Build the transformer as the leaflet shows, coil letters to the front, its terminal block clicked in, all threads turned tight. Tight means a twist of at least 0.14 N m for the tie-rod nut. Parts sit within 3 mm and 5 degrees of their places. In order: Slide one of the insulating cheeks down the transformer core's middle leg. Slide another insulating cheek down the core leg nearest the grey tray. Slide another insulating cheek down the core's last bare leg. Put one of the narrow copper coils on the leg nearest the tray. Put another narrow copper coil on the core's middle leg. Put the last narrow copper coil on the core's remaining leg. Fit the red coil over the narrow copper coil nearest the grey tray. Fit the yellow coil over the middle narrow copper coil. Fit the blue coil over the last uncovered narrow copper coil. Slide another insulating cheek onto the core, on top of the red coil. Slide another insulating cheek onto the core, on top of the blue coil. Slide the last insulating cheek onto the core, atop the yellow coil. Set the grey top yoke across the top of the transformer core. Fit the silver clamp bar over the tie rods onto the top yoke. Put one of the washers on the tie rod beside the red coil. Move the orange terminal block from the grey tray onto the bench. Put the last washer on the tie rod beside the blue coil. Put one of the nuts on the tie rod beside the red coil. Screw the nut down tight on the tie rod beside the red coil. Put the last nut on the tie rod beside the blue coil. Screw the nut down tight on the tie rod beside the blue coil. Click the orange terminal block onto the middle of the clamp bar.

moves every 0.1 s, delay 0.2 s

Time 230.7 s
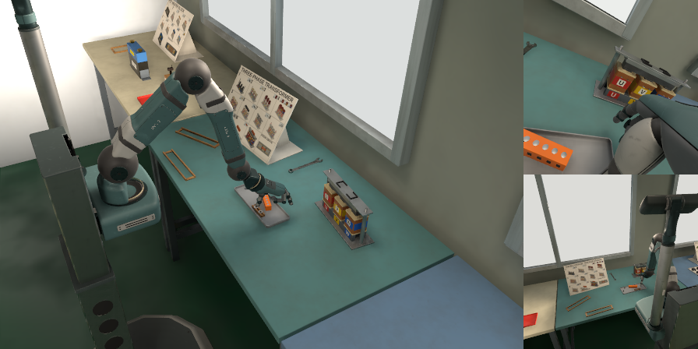C536 R503769576503597524600497501072t515488623i515605623m506544574e448635551

R482516502t500515498i500484495
R490509502t500511492i500486484
R497503501t501512485i501489486
Rt501510486i501489490
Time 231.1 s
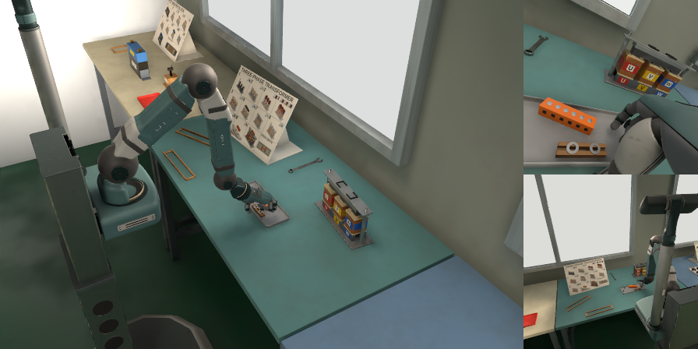C536 R493777576502596526600498500045t515505623i515586620m506544574e452640555

Rt501511490i501490497
Rt501511495i501489499
Rt501509498i502489500
Rt501510499i501495500
